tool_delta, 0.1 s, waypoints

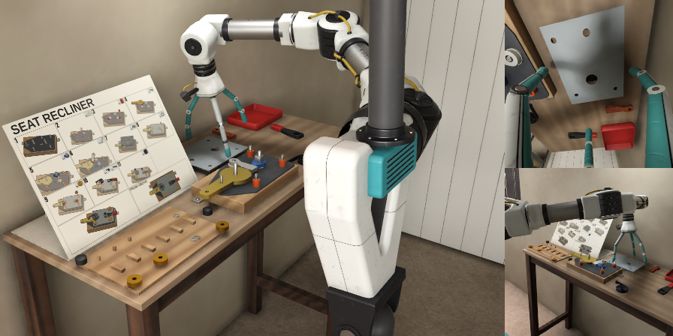R -83 652 1532, 17 97 17, -26 -12 96, 175, tips 0 -96 200, 83 48 200, -83 48 200. Base. Camera 708, 0 44 90, 100 -1 0

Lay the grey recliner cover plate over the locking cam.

R502513508495502478500t500500500i500501500m500500500 B500500500
